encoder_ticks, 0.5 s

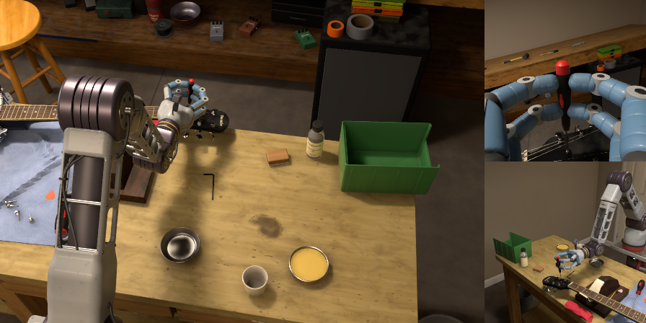R joints -3 42 118 10 -67 97, 982 3 183, 99 -10 -5, -11 -98 -18, 9, tips 18 -13 130, 18 11 130, -18 9 131, -18 -10 131. Torso joints 466. Base. Camera 4 -371 1194, 60 15 -79, 21 -98 -2
2009,2521,3393,2164,1285,3153,9,18,-13,130,18,11,130,-18,9,131,-18,-10,131,466,0,0,2048

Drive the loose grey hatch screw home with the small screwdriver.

2214,2609,3256,1477,1152,3399,0,18,3,119,19,-15,108,-17,-13,114,-17,16,109,466,0,0,2048
